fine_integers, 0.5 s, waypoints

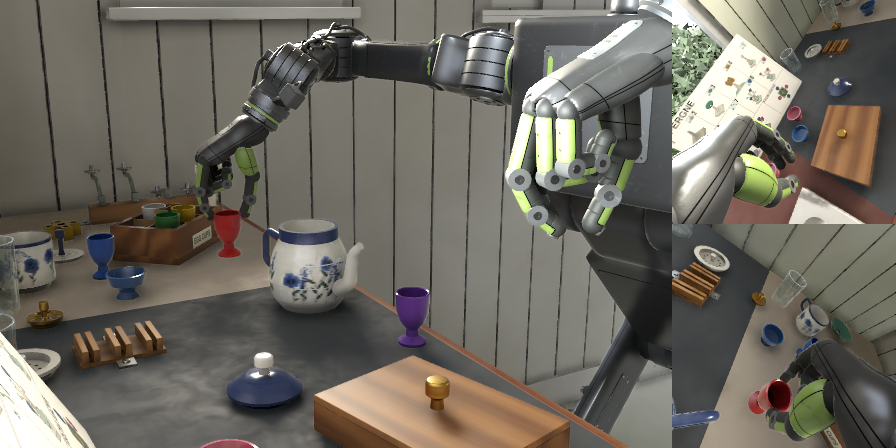R 443 -370 108, 0 0 -100, 92 -40 0, 21, tips 15 22 124, 15 71 126, 7 44 64, -10 41 56, -22 41 51. L 523 276 232, 0 0 -100, -76 65 0, 13, tips 15 -33 125, 24 -60 125, 6 -61 126, -10 -40 66, -21 -39 60. Base. Camera 982 597 363, -59 -77 -25, -79 61 -1
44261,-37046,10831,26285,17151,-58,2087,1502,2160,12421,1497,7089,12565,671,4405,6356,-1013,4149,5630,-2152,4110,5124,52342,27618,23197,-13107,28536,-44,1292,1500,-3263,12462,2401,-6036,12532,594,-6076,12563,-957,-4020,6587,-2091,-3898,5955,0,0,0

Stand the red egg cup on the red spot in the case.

43286,-43970,14648,28095,14027,-50,607,1525,3122,12239,1611,6110,12376,671,4501,6288,-992,4135,5661,-2140,4196,5056,52321,27606,23211,-13106,28534,-50,1300,1521,-3243,12453,2417,-6077,12541,593,-6082,12560,-961,-4010,6579,-2065,-3902,5967,3,-11,1
